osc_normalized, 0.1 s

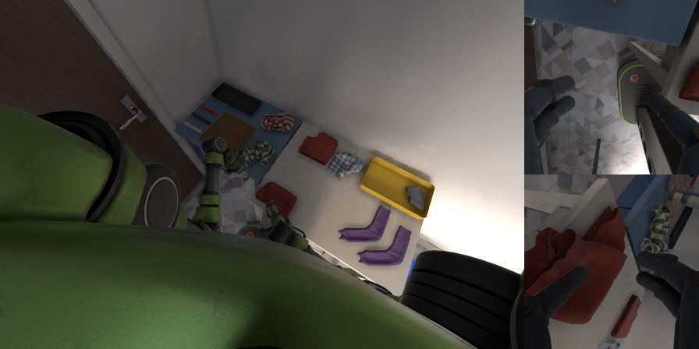R 268 29 862, 65 44 -62, 39 51 77, 50, tips 0 -34 146, 12 33 146, -12 33 147. L 372 244 861, 0 2 -100, -18 -98 -2, 75, tips 0 47 146, 12 -45 146, -12 -45 147. Base. Camera 87 18 1670, 37 12 -92, 31 -95 0

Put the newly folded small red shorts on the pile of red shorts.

[0.023, 0.001, -0.003, -0.041, -0.023, 0.105, 0.21, 0.000, 0.000, 0.000, 0.000, 0.000, 0.000, 0.000, 0.000, 0.000, 0.000, 0.000, 0.000, 0.000, 0.000, 0.000, -0.20, 0.000, 0.000, 0.000, 0.000, 0.000, 0.000, 0.000, 0.000, 0.000, 0.000, 0.000, 0.000]
